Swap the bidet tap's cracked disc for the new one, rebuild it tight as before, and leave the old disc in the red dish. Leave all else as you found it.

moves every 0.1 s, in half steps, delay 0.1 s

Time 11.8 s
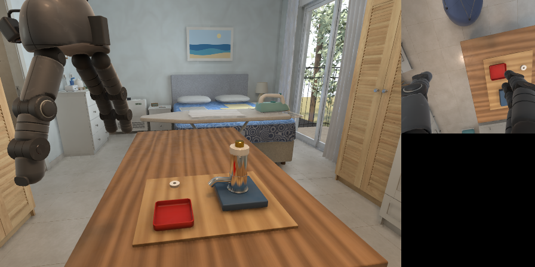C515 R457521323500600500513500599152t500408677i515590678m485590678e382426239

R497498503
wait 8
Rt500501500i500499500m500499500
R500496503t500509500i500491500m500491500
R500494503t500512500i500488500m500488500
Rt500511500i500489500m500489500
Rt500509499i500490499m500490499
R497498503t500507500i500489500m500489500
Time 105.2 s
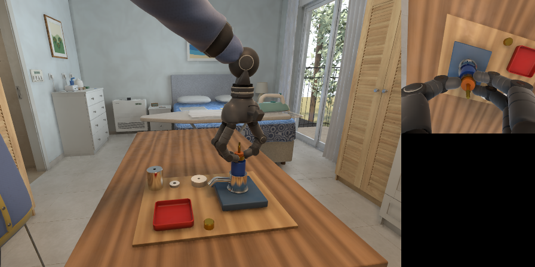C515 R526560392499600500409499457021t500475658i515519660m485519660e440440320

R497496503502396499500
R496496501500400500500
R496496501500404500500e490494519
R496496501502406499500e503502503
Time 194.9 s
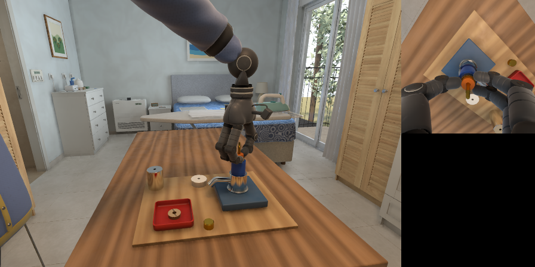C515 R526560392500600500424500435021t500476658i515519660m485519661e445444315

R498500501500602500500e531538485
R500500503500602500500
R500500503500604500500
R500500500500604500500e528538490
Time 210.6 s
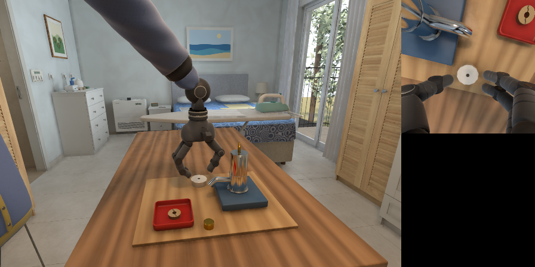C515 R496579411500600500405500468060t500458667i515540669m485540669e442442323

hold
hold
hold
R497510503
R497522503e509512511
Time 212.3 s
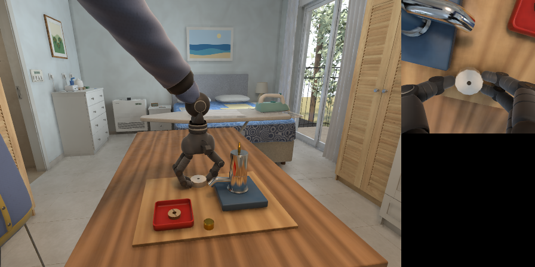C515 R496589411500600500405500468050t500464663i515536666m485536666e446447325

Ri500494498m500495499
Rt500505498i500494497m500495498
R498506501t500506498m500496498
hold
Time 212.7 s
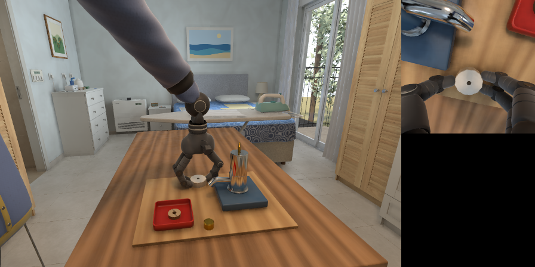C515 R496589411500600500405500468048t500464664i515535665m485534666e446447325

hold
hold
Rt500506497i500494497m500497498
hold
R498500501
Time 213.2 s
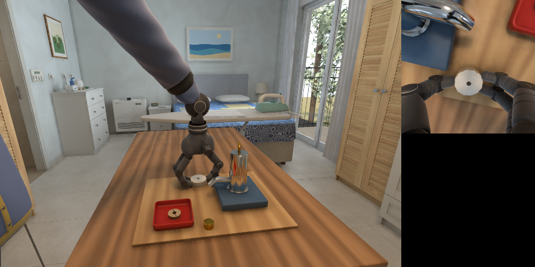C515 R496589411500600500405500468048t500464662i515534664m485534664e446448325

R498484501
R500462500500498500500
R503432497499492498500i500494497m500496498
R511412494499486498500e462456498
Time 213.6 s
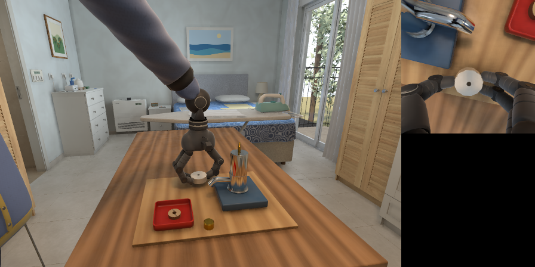C515 R496584411500600500406500467048t500464662i515534663m485534663e445446324

R523402487500484500500e459456497
R536402478500482500500t500507497i500494497e468464492
R545406473500482500500e485482484
R550410470500482500500e488486489
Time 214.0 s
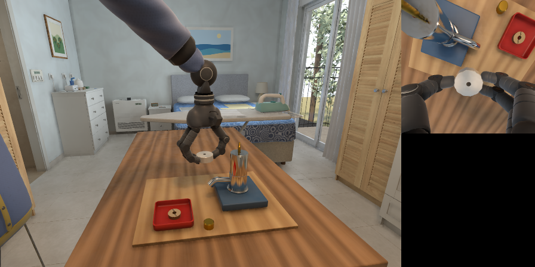C515 R502564407501600500411501455047t500464661i515534662m485533663e436436322

R553414467498484501500e491490495
R557420466497484500500e500498497
R562446462499484498500e517516496
R565472460499486498500e527528496
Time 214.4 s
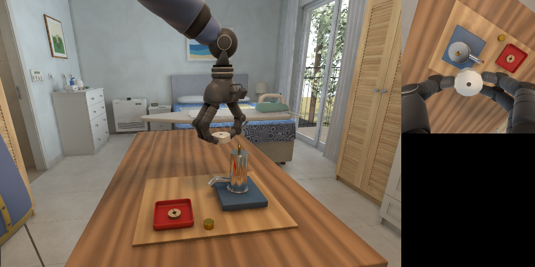C515 R515546399500600500417500444047t500464661i515534662m485533663e434433319

R553492467499488498500e532532498
R535500479499492498500e529528497
R514502491e520520502
hold
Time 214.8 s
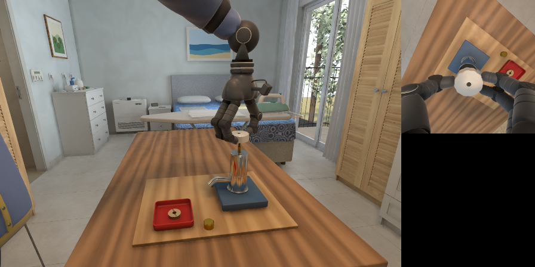C515 R525545392500600501422500438047t500464661i515534662m485533663e440438316

hold
hold
R500506503
R500516503t500505499i500496498m500498499
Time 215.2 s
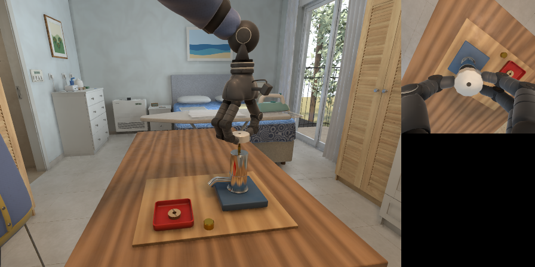C515 R525545392501600500422501438047t500464661i515534662m485533663e440439316

R498520504t500504499
R497520503t500503499m500499499
R497524503
R497526503
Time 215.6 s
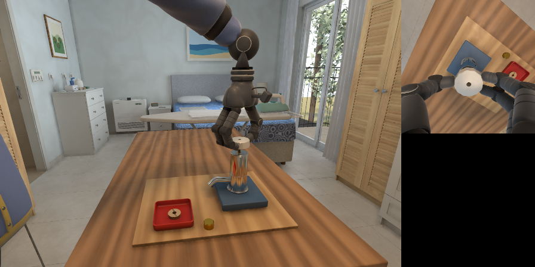C515 R526550393501600500422501438048t500464661i515534661m485534662e442441316

R497522503t500503499i500497498
R497516503i500497499m500499500
hold
hold
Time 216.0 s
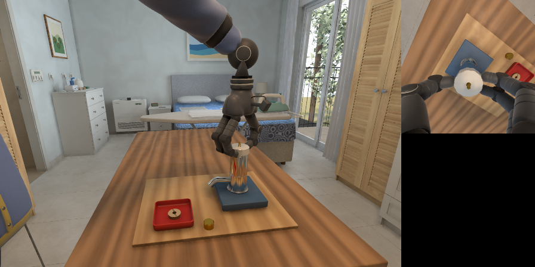C515 R526555393501600500422501438048t500463661i515534661m485534662e444443315

R498500501
hold
Rt500502500i500498500
Rt500501500i500499500m500499500
R497500503500498500500t500499501i500501501m500501501
Rt500498503i500502504m500502504
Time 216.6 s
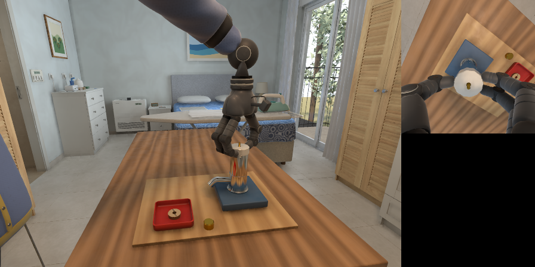C515 R526555393501600500422500438049t500463661i515535661m485534662e444443315

R498500501500498500500t500496506i500504506m500504506
R498498501i500503506m500503506
R497492503500498500500i500503504m500502503
R497478503i500502503m500502501
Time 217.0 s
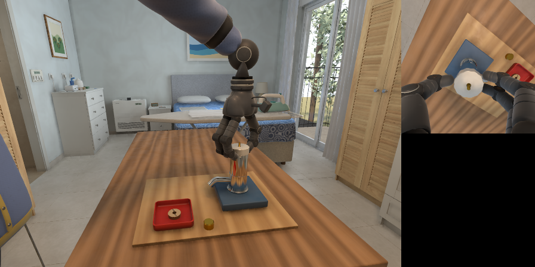C515 R526555393500600500423500437057t500459667i515539667m485538669e444443315

R498460501
R497438500500496500500t500500499
R492424496500490500500m500501500
R482436481500482500500t500499500
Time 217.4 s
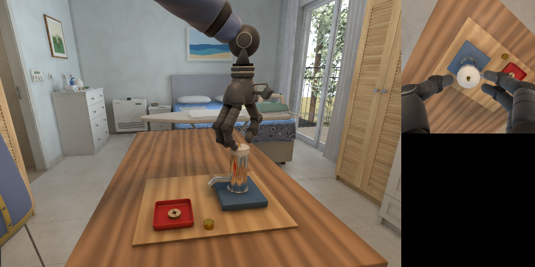C515 R525545392500600500425501434059t500459667i515541669m485540669e441440316

R471458462500476500500e484478464
R457486437498468501500e487482430
R446506421498462501500e482480411
R439522416500460500500e492494395
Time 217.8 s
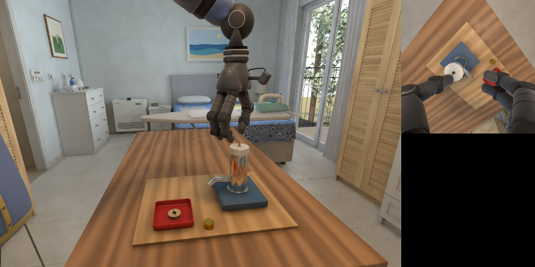C515 R518538382500600500440500420060t500458667i515541669m485540669e435433307

R441536419500458500500e496504397
R449558428498458501500e503514415
R456576443498458501500e522536423
R467590460498458501500e533546439
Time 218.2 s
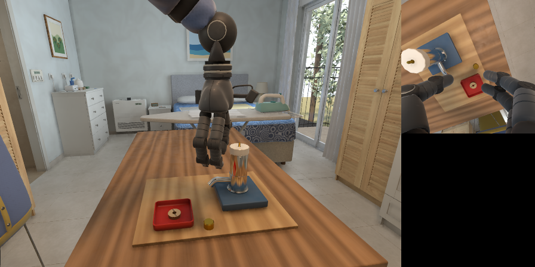C515 R506549365501600500468501405060t500458667i515541669m485540669e433432284

R476598471500458503500e538546461
R485598484498460501500e550560470
R492592494500462500500e550562480
R497570500500472500500
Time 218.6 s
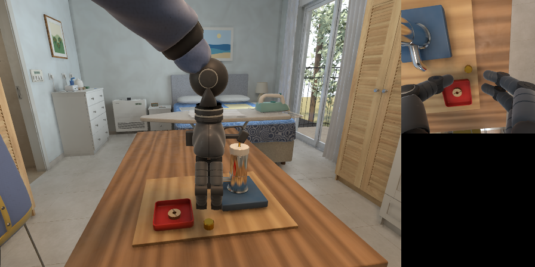C515 R502571359500600500500500400060t500458667i515541669m485540669e441443274

R497544503500482500500
R497518503
hold
hold
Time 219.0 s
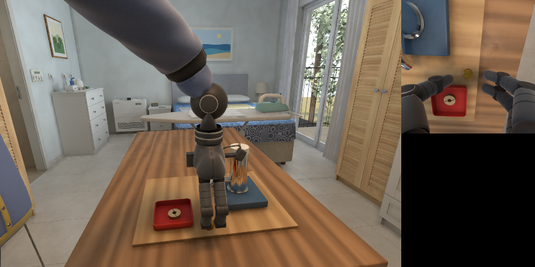C515 R502579359500600500511500401060t500458667i515541669m485540669e446449274

hold
R498510501t500502498i500496494m500496494
R498524501t500512491i500488491m500488491
R498538501
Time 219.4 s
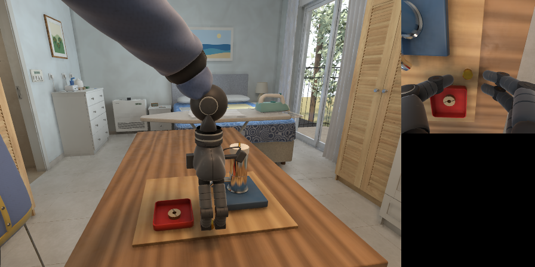C515 R502581359500600500511500401056t500459666i515538666m485537666e446449273

R500544503i500491496m500491496e528542493
R497536503i500498499m500497499e530546486
R498524501t500502500i500497500m500498500e523538487
R497510503t500501501i500499499e514522491
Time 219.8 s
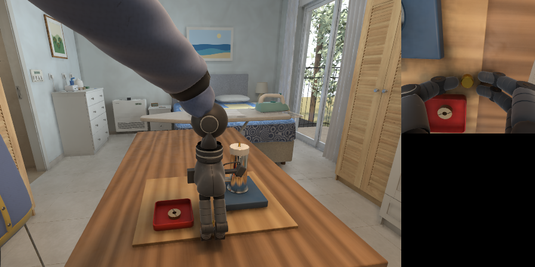C515 R502590358500600500511500401035t500470658i515528661m485528660e451457272

Rt500493505i500497499m500498499
Rt500499501i500499500m500499500
Rt500502499
Rt500505499i500497500m500496500
Rt500512500i500489501m500489501
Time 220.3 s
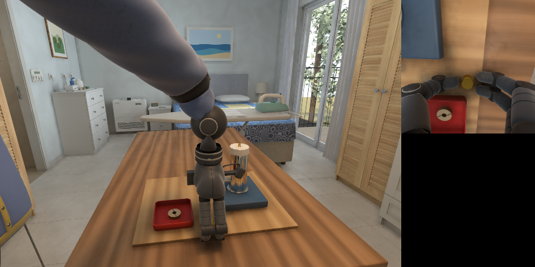C515 R502590359500600500511500401033t500470659i515526660m485526660e452459271

Rt500511500
Rt500500499i500501500m500501500
Rt500501498i500500498m500499498
Rt500504496i500498497m500497497
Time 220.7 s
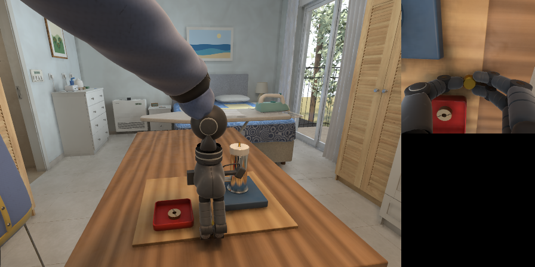C515 R502590359500600500511500401017t500479659i515519660m485518660e452459271

Ri500495498
Rt500505498i500495499m500495499
Ri500495499
hold
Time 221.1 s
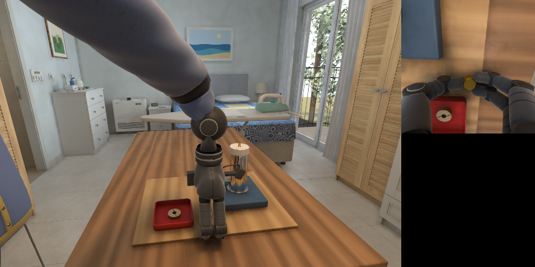C515 R502591359500600500511500401016t500480656i515519658m485518658e452459271

Rt500505499i500495499m500496499
R497496503500498500500m500495499
R498480504500496500500
R501460504500492500500i500494498
R510432515500482500500
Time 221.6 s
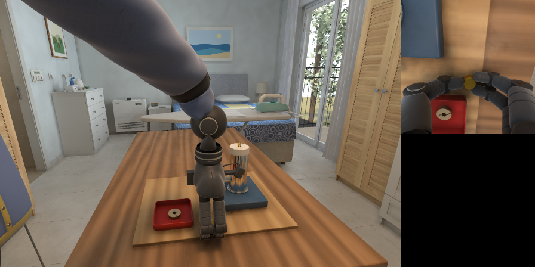C515 R502589359500600500512500401015t500481657i515519660m485518660e452458271

R517414530500474500500
R525406544499468498500
R530406550499466498500e477454563
R533406553500466500500t500506498i500493497m500494497e476454569
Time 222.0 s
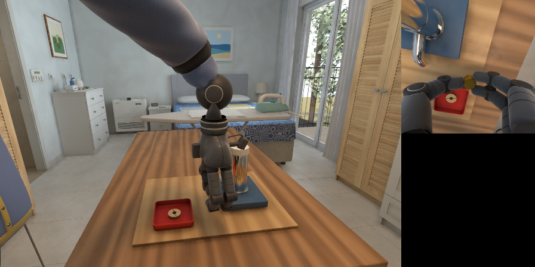C515 R506573364500600500530500405015t500481657i515518660m485517660e447449277

R533406553500466500500
R538412556500466500500
R542422564500468500500
R545444571499468498500
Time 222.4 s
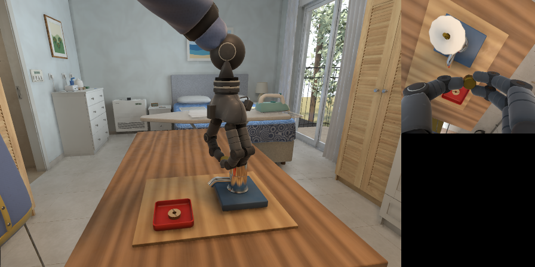C515 R514553376500600500554501416015t500481658i515518660m485517660e441439293

R547466573499470498500
R538484559500478497500
R523496538500486497500
R508498516
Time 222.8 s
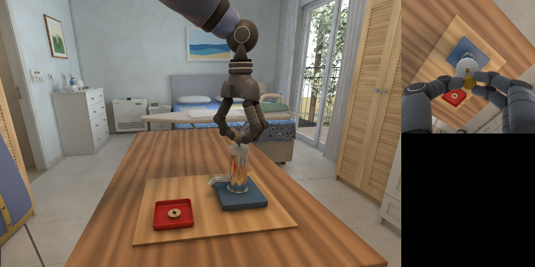C515 R524545390499600500570500429015t500481658i515518660m485517660e440438314

hold
R498498501
hold
hold
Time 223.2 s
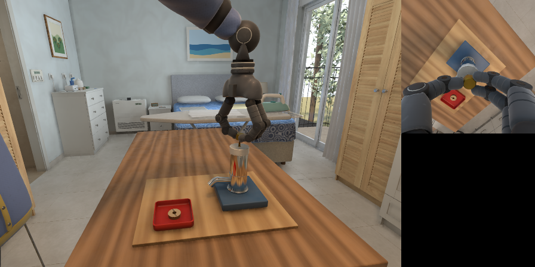C515 R525545392500600500572500431015t500481658i515518660m485517660e440439316

hold
R495508504t500507498i500492496m500493497
R494518502t500507497m500493496
R494522502
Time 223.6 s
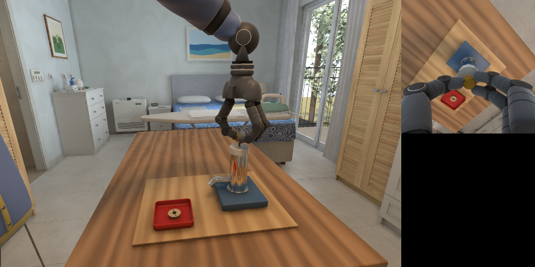C515 R525546393500600500572500431014t500481658i515518660m485517660e441439316

R497516503
R497508503
Rt500508497
R497502503
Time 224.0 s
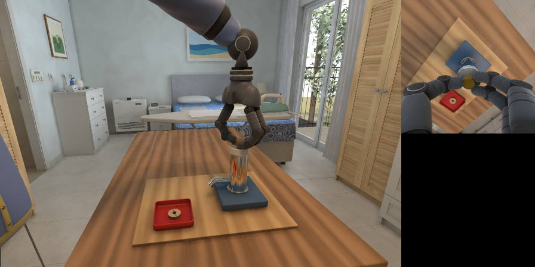C515 R525549393501600500572499431015t500480658i515518659m485517659e442441315

hold
R497502503501506502500
R497502503501544502500
R497502503501586502500t500507497i500493497m500494498
R497502503501606502500
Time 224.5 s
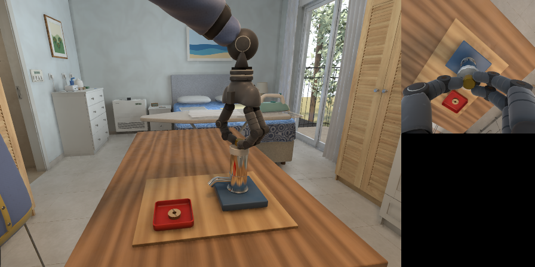C515 R525549393501600500562500422015t500480658i515518659m485517659e443442314

R498502501501610502500
R498502501498608501500m500495498
R497502503498606501500
R496502501500604500500
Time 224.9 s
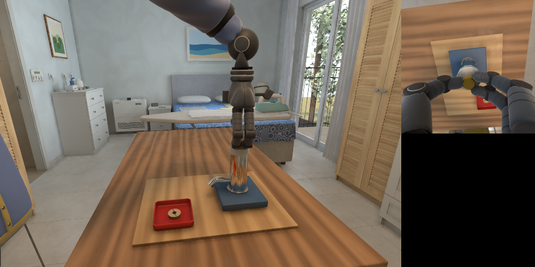C515 R525549393500600500487500401015t500480658i515518659m485517659e450449311

R496502501501604502500
R496502501501602502500e524534491
R496502501500600500500
R496502501500598500500
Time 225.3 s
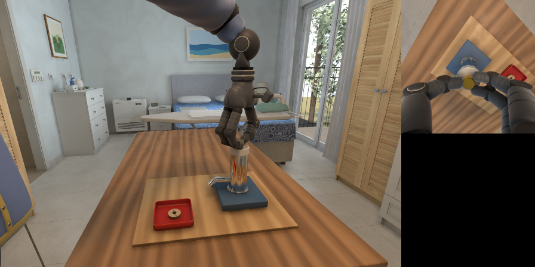C515 R526549393500600500421500438015t500479658i515518659m485516659e455456308

R496502501500596500500
R496502501500596500500e510518500
R496502501500596500500e503506503
R496500501499596498500e503506503
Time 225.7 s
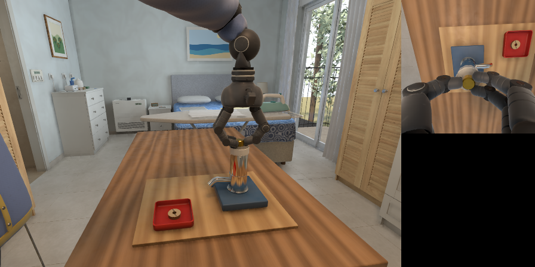C515 R526549392500600500400500506015t500479658i515517659m485516659e458461307

R496500501500596500500e507508502
R496500501500596500500e504506502
R496500501500596500500e504506502
R497500503499596498500e504506505
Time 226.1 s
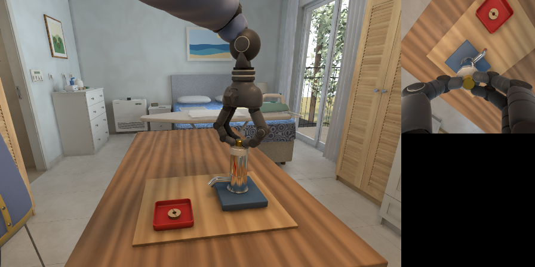C515 R526549392500600500429499570015t500479658i515517659m485516659e458461307

R497500503499594498500e504506505
R497500503500594500500e504504505
R497500503500596500500e504504505
R497500503500596500500e505506506
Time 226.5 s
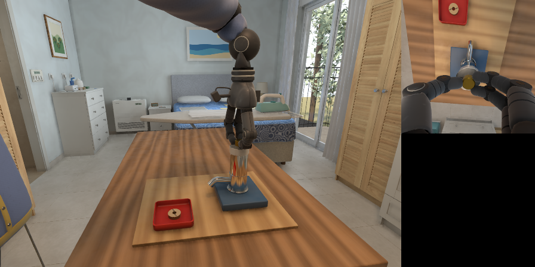C515 R526549392500600500492500600015t500479658i515517659m485516659e458461306

R497500503500594500500e504506505
R500500503500594500500e504506507
R500500503500596500500e504506507
R500500503498596501500e504506507
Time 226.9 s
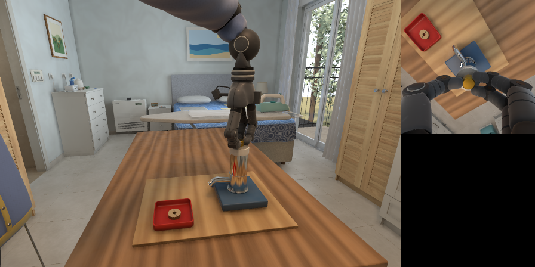C515 R526549392500600501559500581015t500479658i515517659m485516659e458461306

R500500503498594501500e505506509
R501500502500582500500e504504507
R501500502500548500500
hold
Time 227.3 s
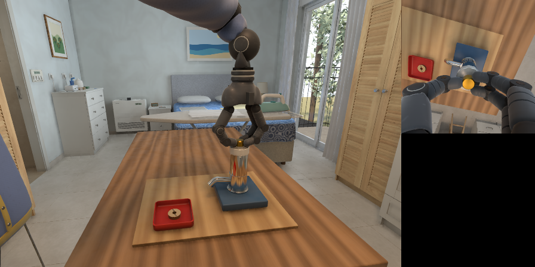C515 R525549392500600501597500526015t500479658i515517659m485516659e458461306

R501500502500504500500
hold
Ri500495498m500497499
Rt500505498i500497499m500498500
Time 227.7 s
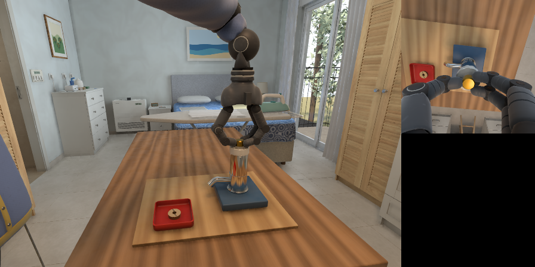C515 R525549392500600501598500518015t500479658i515517659m485516659e458461306

R501500502498498501500t500501500i500499500m500499500e499496514
R501500502498496501500t500499500i500501500m500501500e494492515
Rt500498500i500503500m500503500
R501500502500486500500t500497500i500505500m500505500
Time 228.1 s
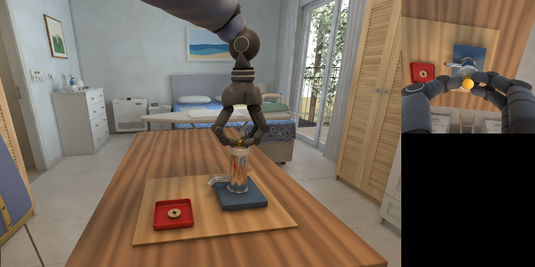C515 R526549392500600500598500520017t500477659i515517659m485516659e457459307

R498498501500446500500t500495500i500506500m500508500
R497496503500412500500t500494500i500507500m500508500e486478514
R497496503500402500500m500506501
R497496503499400498500t500498500i500503501
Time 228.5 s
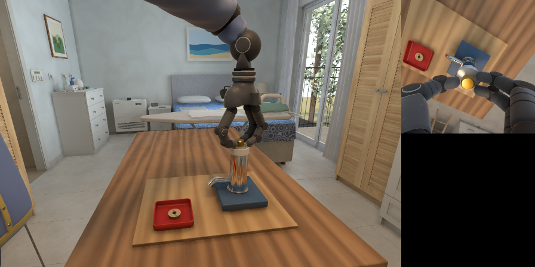C515 R526550392499600500579500561030t500472659i515524659m485524659e455456308

R497498503500398500500t500501500e480474516
R498496501500398500500m500501500
R497496500502396499500
R497496503502394499500e475472517
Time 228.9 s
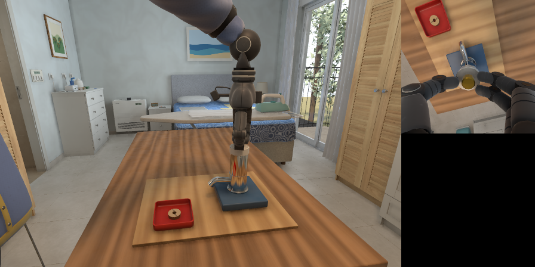C515 R526549392500600500513500599032t500471659i515526660m485526660e450450311

R498498501500394500500
R497496503499394498500
R497496503502394499500e472472523
R497496503500394500500
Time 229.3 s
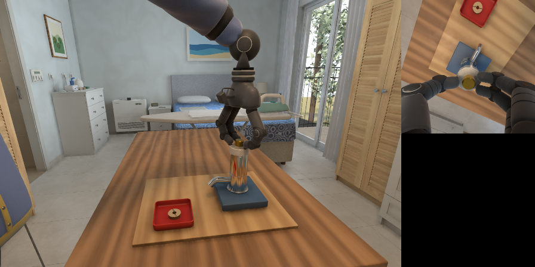C515 R526549392500600500437500578032t500472659i515526660m485526660e444443315

R498496501500396500500
R498498501502394499500
R497498500502394499500
R497496500500396497500e470476530
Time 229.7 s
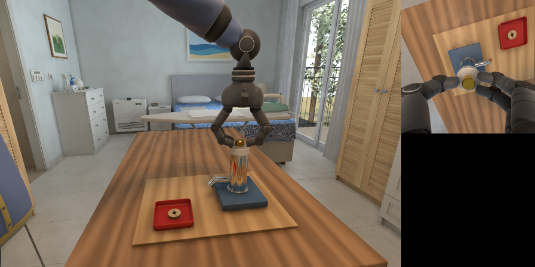C515 R526550392499600500400499508032t500472659i515526660m485526660e437436320

R497496503500400500500
R495496504500404500500
R498498501502408499500e490494513
R498496501502408499500e500500503
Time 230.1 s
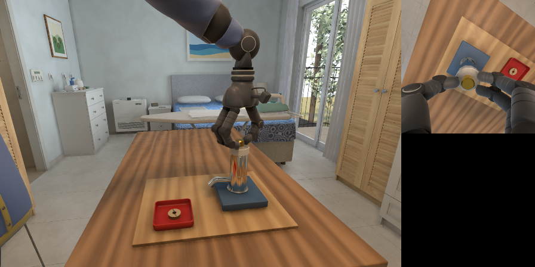C515 R525549392500600500422499437032t500472659i515526660m485526660e430431327

R498496501500408500500e507506499
R498498501500408500500e507506499
R497498503500408500500e506506501
R497496503500408500500e506506501
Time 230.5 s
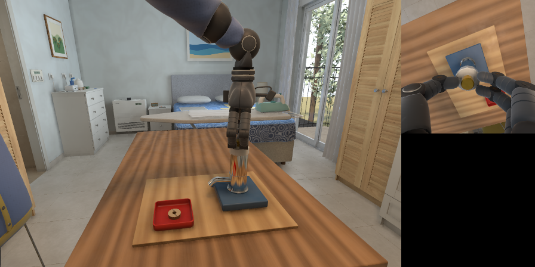C515 R526549392500600500481500402032t500472659i515526660m485526660e429430327

R497496503500408500500e506506501
R498498501500408500500e507506502
R498498501500408500500e507506502
R498498501500426500500e507506502
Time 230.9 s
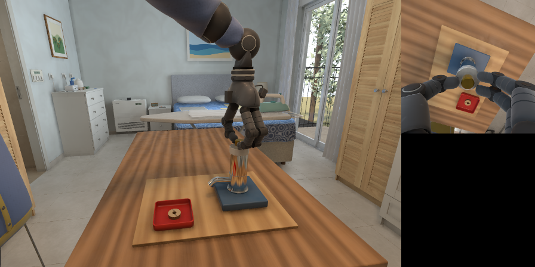C515 R526549392500600500549500413032t500472659i515526660m485526660e429430327

R497498503500462500500
hold
hold
hold
Rt500508500i500492500m500493500
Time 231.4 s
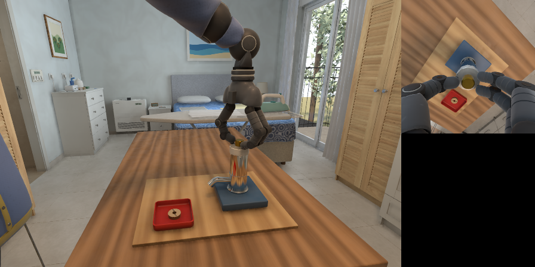C515 R525549392500600500569500428032t500472659i515526660m485526660e429430327

Rt500501500i500499500m500499500
Rt500503499i500498499m500498499
Rt500498500i500495500m500495500
Ri500495500m500495500
